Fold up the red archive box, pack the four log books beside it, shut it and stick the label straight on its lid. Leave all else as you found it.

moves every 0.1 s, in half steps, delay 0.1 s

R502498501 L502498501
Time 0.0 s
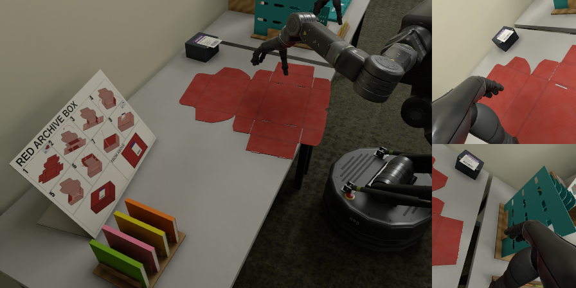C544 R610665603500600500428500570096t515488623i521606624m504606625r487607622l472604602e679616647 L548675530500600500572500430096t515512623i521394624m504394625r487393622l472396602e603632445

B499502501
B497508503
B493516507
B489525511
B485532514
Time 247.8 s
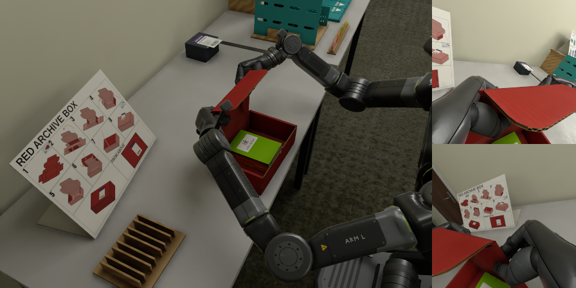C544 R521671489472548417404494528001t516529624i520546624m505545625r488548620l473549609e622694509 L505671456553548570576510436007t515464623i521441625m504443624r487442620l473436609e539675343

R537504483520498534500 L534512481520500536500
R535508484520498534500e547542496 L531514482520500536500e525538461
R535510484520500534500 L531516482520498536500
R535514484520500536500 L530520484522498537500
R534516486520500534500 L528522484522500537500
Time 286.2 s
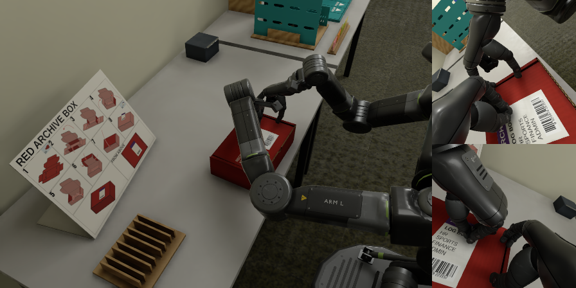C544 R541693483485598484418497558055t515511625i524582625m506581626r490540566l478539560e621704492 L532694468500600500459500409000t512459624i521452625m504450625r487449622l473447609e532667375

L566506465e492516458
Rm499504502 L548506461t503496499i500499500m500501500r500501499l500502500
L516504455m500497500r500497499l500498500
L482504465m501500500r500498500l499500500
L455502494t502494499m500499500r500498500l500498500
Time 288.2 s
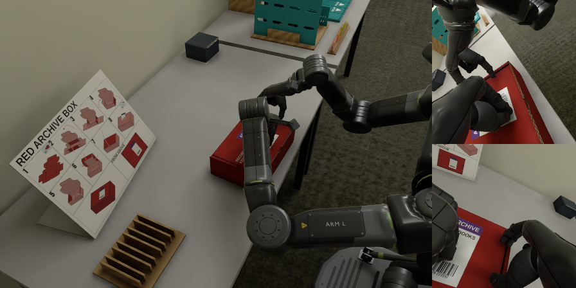C544 R541693483485598484418497558055t515511625i524582625m506582625r490540566l478539560e621704492 L538694452500600500459500409000t512457624i521452625m504450625r487449621l472447609e530671358

L503502499t503495499i500498501m500501500
L503492499t503502500i500493502m500495501r500494501l499494501
R502516501 L501478498t503514501i500486502m500489501r500489500l498486501
R502504501m499506503 L494450489500498500500t502520500i501480500m500481500r500478501l500480500
R502492501e493482512 L484432476502494501500t501519500i500479499m501486499r500484500l501487499
R504480502e494470526 L467436454504484500500i500491498m500488500r500489500l501492499
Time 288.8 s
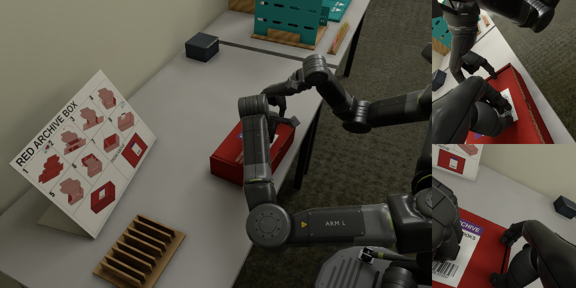C544 R541693483486598484418498558056t515511625i524582625m506582625r490540566l478539560e620704492 L538690451500600500459500409016t515469625i521439628m504438626r487437622l471433610e529669358

R505468504499500497500e492468525 L455454436507474499500i499493499m500493500l501495499
R511460515502494501500m501498499 L447468424509468499500m500496500
R516458530503488503500m501495498 L446472421511466500500l500498500
R522462546505482504500 L445476423512466498500
R524462553505480504500 L444476425510464497500e516492414
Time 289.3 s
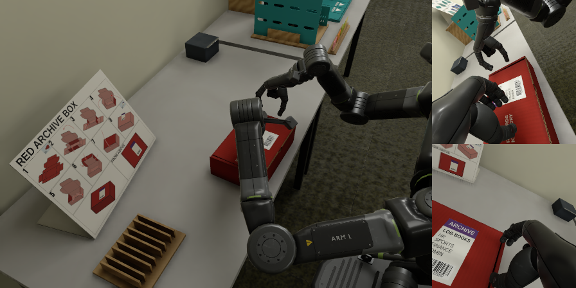C544 R543686486488598484416498555057t515511625i524582625m506585627r490540566l478539560e620697498 L526679436500600506479506402040t515480624i521426626m504426625r487426622l473423609e529665342

R527466556505478504500e537470552 L444476425510464497500e519488417
R527466556505478504500e543468554 L446474426509466499500
R527466556505480504500e539472546 L446476426509466499500
R524466551504480506500 L448476431509468499500
R517478533 L467484454505478498500
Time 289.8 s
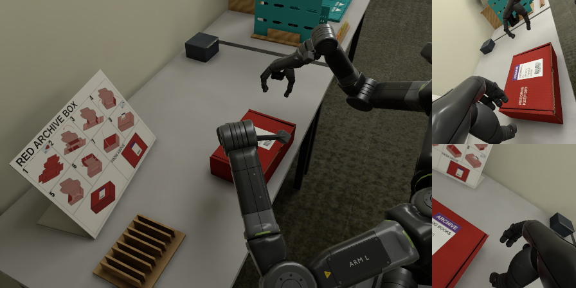C544 R549677500487598486408493537056t515511625i524582625m506583626r490540566l478539560e629690510 L511672417498599516512516402040t515481624i521425626m504426625r487426622l472423609e535663318

R507490516501494503500
hold
L502500501499500502500
hold
L503498499
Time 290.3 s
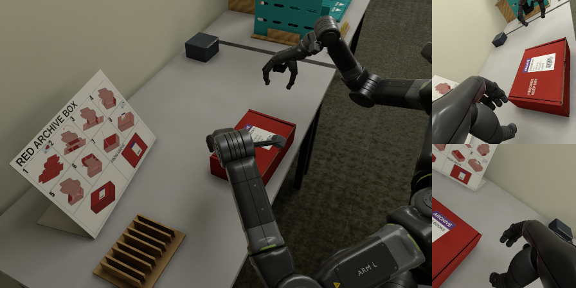C544 R550675504486598486406491533056t515511625i524582625m506583626r490540566l478539560e630689511 L508671413497598517518517403040t515481624i521425626m504426625r487426622l472423609e536662316

hold
hold
R504500500
R504500500
hold
hold
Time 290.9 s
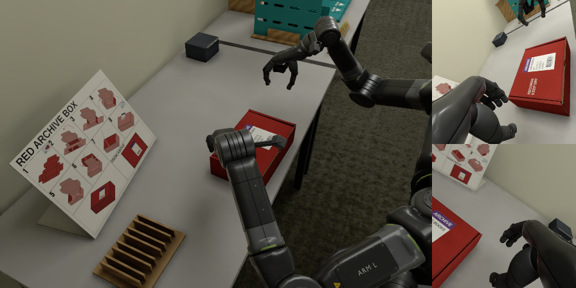C544 R550675504486598486406491533056t515511625i524582625m506583626r490540566l478539560e630690511 L508671413497598517518517403040t515481624i521425626m504426625r487426622l472423609e536662316

hold
hold
hold
hold
hold
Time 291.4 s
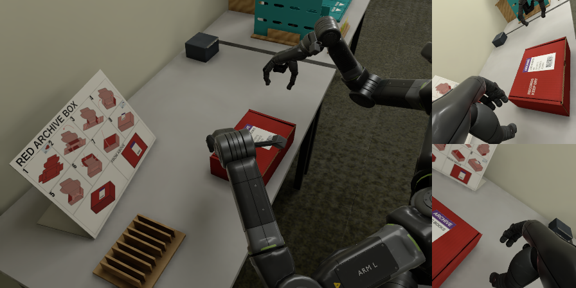C544 R550675504486598486406491533056t515511625i524582625m506583626r490540566l478539560e630690511 L508671413497598517518517403040t515481624i521425626m504426625r487426622l472423609e536662316

hold
hold
hold
hold
hold
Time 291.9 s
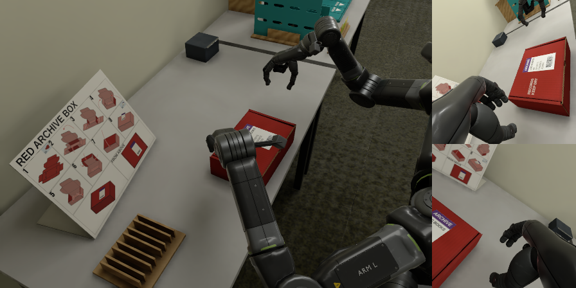C544 R550675504486598486406491533056t515511625i524582625m506583626r490540566l478539560e630690511 L508671413497598517518517403040t515481624i521425626m504426625r487426622l472423609e536662316

done
